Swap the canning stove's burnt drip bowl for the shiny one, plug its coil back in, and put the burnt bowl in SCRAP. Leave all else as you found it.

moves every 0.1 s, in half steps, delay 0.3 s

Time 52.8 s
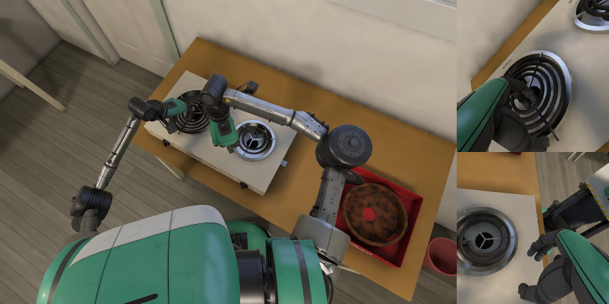C569 R487676329485593534531537413046t515516624i524577626m506577625r490540566l479539559e555629295 L443699352495600494434492426056t515490624i524418626m506422625r490460566l479461560e384677273

Lt502468493m499514496r500500497l501499497
Lt502467493i499517498m499516496r500500497l501500497
Lt503468493r500500497l500500498
Lr500500497l500500498
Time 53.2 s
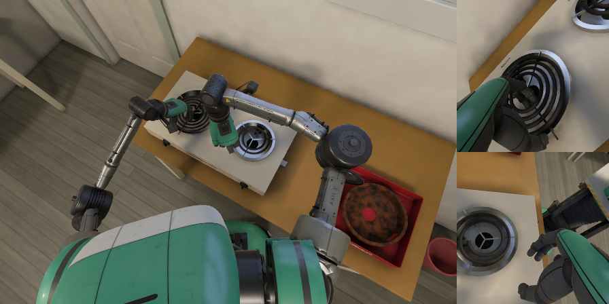C569 R487676329485593534531537413046t515516624i524577626m506577625r490540566l479539559e555629295 L443699352494600493434490426050t515486624i523420625m506422625r490460563l479461557e384677274

L501496503502502501500
L501492505500502500500i498517497r500499497l500499498
L502488508499504502500
L504488509
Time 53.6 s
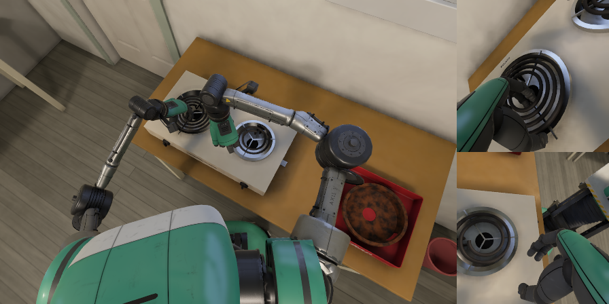C569 R487676329485593534531537413046t515516624i524577626m506577625r490540566l479539559e555629295 L443699352493599492434490426047t515485624i524420625m506426625r490460560l479460554e384677274

L505492512t503469492m500512496r499499498l500499499
L506498510t503471491i499520496m500512496l500499499
L506502510t502476493i499520496m500508498r499499499
L508504514501500498500
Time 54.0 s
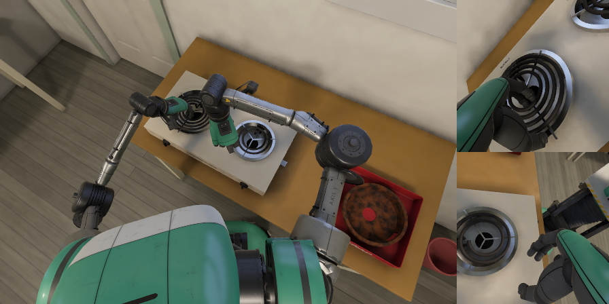C569 R487676329485593534531537413046t515516624i524577626m506577625r490540566l479539559e555629295 L443698354492599491432488427031t516475623i523424624m505434622r490459557l479460552e386675276

L509504517i498517497m500504499r500499499
L512504516t502472492i498514498m500502500
L513504517
L516504521m500503499r500499500
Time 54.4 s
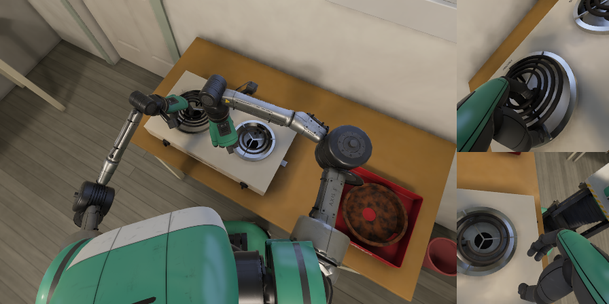C569 R487676328486593534532537413046t515516624i524577626m506577625r490540566l479539559e555629295 L443698355493599492432490427029t515478623i524430624m506439621r490458556l478459551e386675277

L516506523
L516506523
L516506523
L516506523
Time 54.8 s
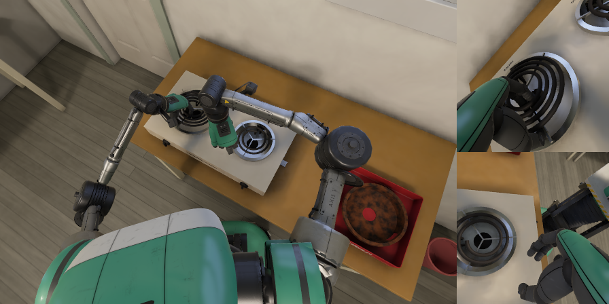C569 R487676328486593535532537413046t515516624i524577626m506577625r490540566l479539559e555629295 L444698356494600493432490427030t515481623i523431624m506440622r490457556l478459551e387675277

L516506523500500500500
L517506526
L518508529
L520508530
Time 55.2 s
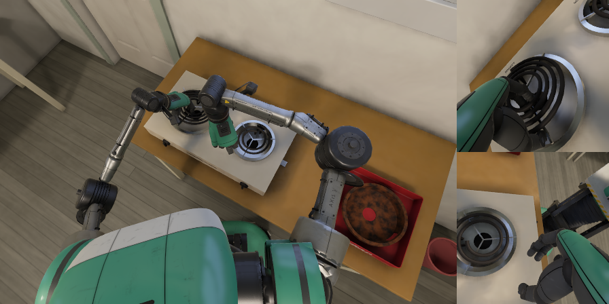C569 R487676328486593535532537413046t515516624i524577626m506577625r490540566l479539559e555629295 L445698358494600493432490427031t515483623i523433624m506442621r490457556l478459551e389674279

L504506505
hold
hold
hold
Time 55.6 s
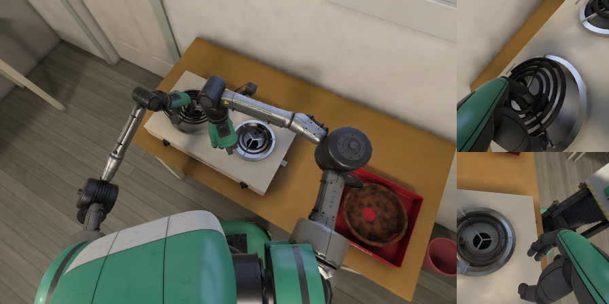C569 R487675327486593535532538413046t515516624i524577626m506577625r490540566l479539559e555629295 L446697359494600493432491428034t515489623i523438623m506443621r490457556l478459551e390674279

hold
hold
L510506510500500500500t501482497i499504499
L509506505501498498500t500499500i500501500
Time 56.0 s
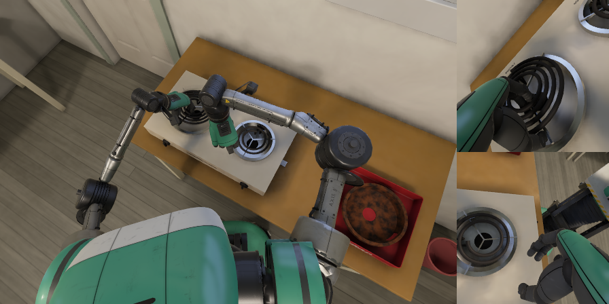C569 R487676328486593534531537413046t515516624i524577626m506577625r490540566l479539559e555629295 L445698358494600494432491427031t515483623i523434624m506442621r490457556l478459551e389675279

L507506504501498498500t500501500i500499500m500499500
L504506500502498497500i500498500m500498500
L502502497504498498500t500498500i500497500m500497500
L500502496504498498500t500498500i500497500m500496500
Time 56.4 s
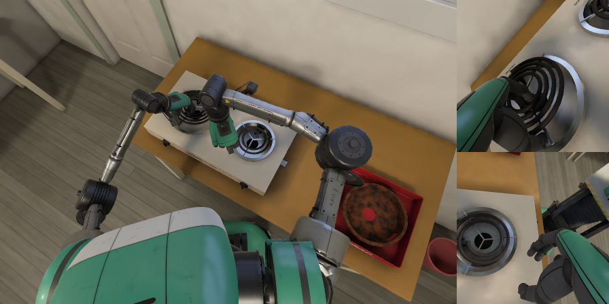C569 R487676328486593534531537413046t515516624i524577626m506577625r490540566l479539559e555629295 L446698358495600495432493427035t515487623i523433624m506442621r490457556l478459551e388675278

L500500496t500503501i500487501m500484503r500502503l500501501
L499500497501498498500t500507501i500482501m500479504r500503504l501502505
Lt500506501i500481500m500481503r500502507l500501504
Lt500503500i500487499m501488501
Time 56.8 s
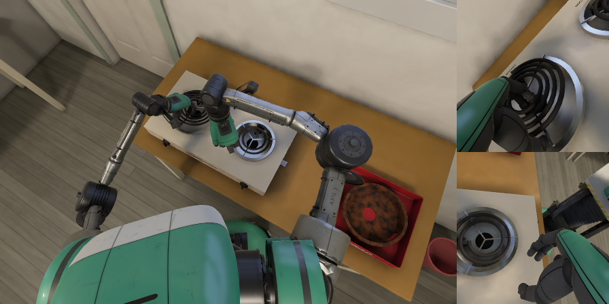C569 R487676329485593534531537413046t515516624i524577626m506577625r490540566l479539559e555629295 L446699358497600497433496426041t515490623i523430624m506438621r490457556l478459551e387676276

L501500498i500498500m501495501r500500504l500500502
Lt500499501i500505501
Lt500498501r500500502
Lt500496500i500503500r500500502l501501503
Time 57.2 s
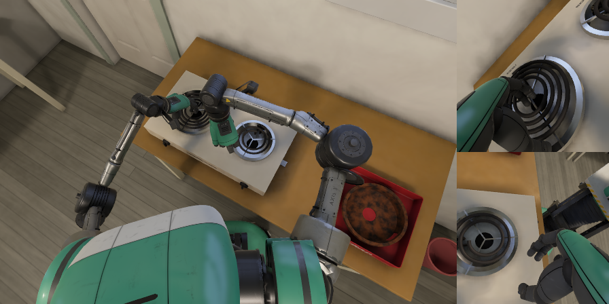C569 R487676329485593534531537413046t515516624i524577626m506577625r490540566l479539559e555629295 L446699358498600497433496426072t515499624i524409625m506415625r490460563l478460556e387677275

Li500502500
L498500499t500491500i500504500m500505499r500500499l501500501
Lt501479500i499510500m499511498r500500497l500499498
L500500500t501471498i499513499m499514497l501500497
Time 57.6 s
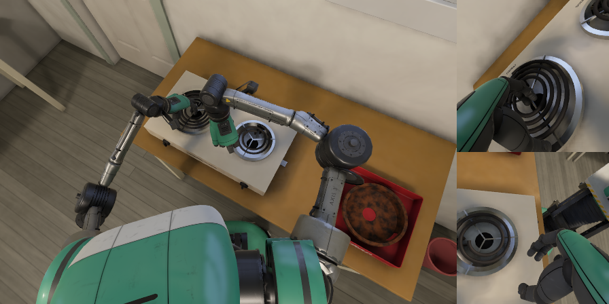C569 R487676329485593534531537413046t515516624i524577626m506577625r490540566l479539559e555629295 L446699357497600497433496425067t515497624i524415625m507415625r490460566l479461559e387677275

Lt501478499i499508499m500507499r500500497l501500497
Lt501482498i499507499m500504500r500500497
Lt501488499i500503500m500502501r500500497l500500498
L501500503t501494500i500501500m500501500r500500499l500500499
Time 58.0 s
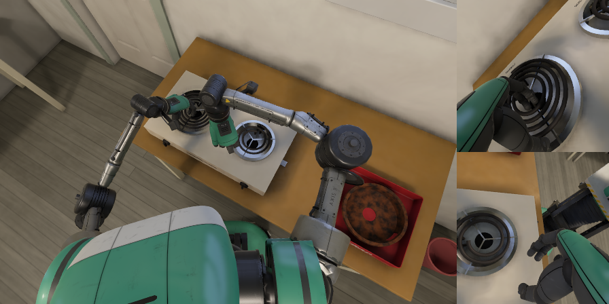C569 R487676328485593534531537413046t515516624i524577626m506577625r490540566l479539559e555629295 L445699357497600497433496426053t514492625i524423625m506426623r490460563l479461556e386677275

L497498501t500499500i500499500m500500499r500500502l500500501
L497496498t501500500i500498500m500498499r500500502
L497494498i500498500m500498500
L497494498t500501500i500497500m500497500
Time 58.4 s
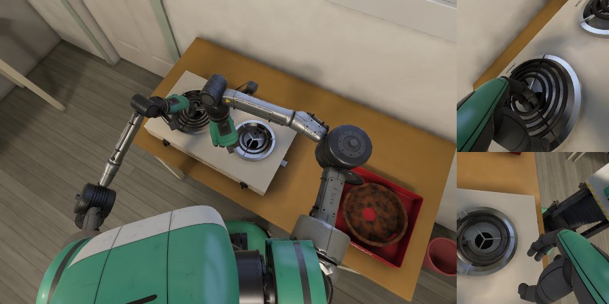C569 R487676328485593534531537413046t515516624i524577626m506577625r490540566l479539559e555629295 L445699357497600497433496426055t514493625i524422625m506426624r490460561l479461555e386677275

L499492497t500502500i500497500m500497500
L501484498t500505500i500491500m500490501r500500502l500500501
L501472498t500503500m500490501l500500502
L500462500t500501500m500492501r500500502
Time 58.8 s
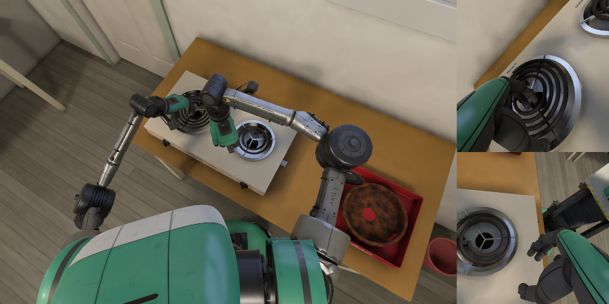C569 R487676329485593534531537413046t515516624i524577626m506577625r490540566l479539559e555629295 L445698357497600497433496426058t515494624i524420625m506423624r490460563l479461556e386677275

L497454498t500498500r500500502l500500502
L485448498
L467444497m500499500
L451444497l500500501
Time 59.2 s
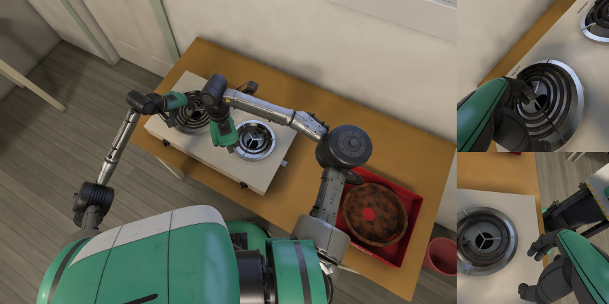C569 R487676329485593534531537413046t515516624i524577626m506577625r490540566l479539559e555629295 L445691356498600497433496426070t514497625i524412625m506412625r490460565l479461558e386675277

L441446494
L437446493
L437448493
L446454494
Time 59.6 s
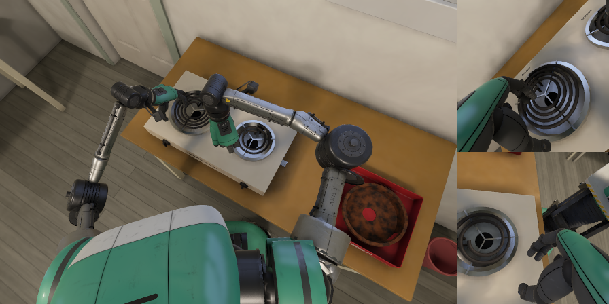C569 R487676329485593534531537413046t515516624i524577626m506577625r490540566l479539559e555629295 L436680356498600498433497426069t514496625i524412625m506412625r490460566l478461560e381671277

L456464496
L474478497
L488490500
hold
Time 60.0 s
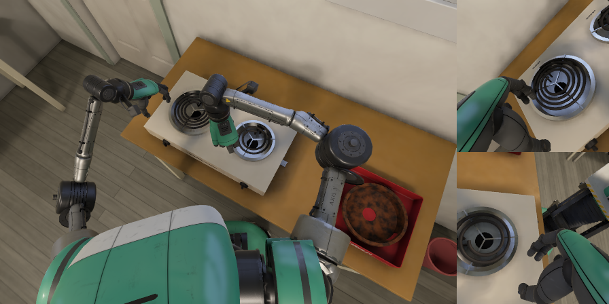C569 R487676329485593534531537413046t515516624i524577626m506577625r490540566l479539559e555629295 L426671354498600498433497426069t514496625i524412625m506412625r490460566l478461560e377667276

hold
L501500498
hold
hold
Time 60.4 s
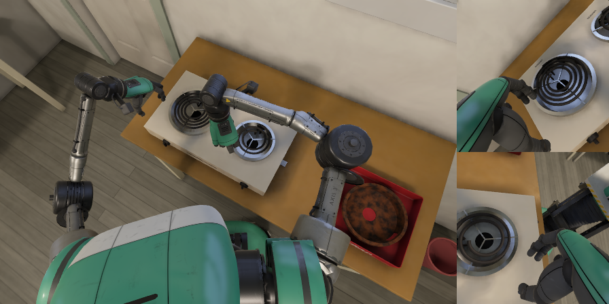C569 R487676329485593534531537413046t515516624i524577626m506577625r490540566l479539559e555629295 L423670354498600497433496426069t514496625i524412625m506412625r490460566l478461560e376666276

hold
hold
hold
hold
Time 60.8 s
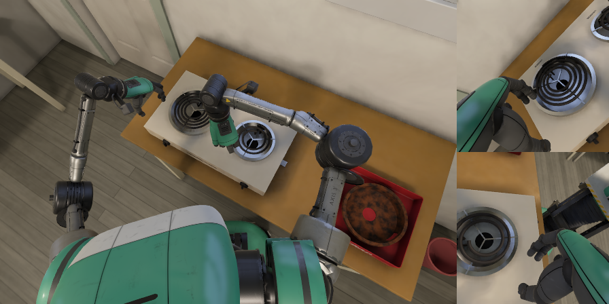C569 R487676329485593534531537413046t515516624i524577626m506577625r490540566l479539559e555629295 L424670354498600497433496426069t514496625i524412625m506412625r490460566l478461560e376666276

hold
hold
hold
hold
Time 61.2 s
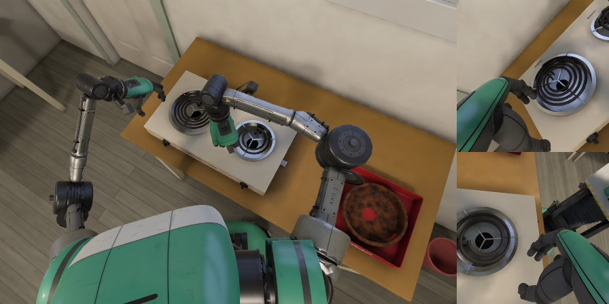C569 R487676329485593534531537413046t515516624i524577626m506577625r490540566l479539559e555629295 L424670354498600497433496426069t514496625i524412625m506412625r490460566l478461560e376666276

done
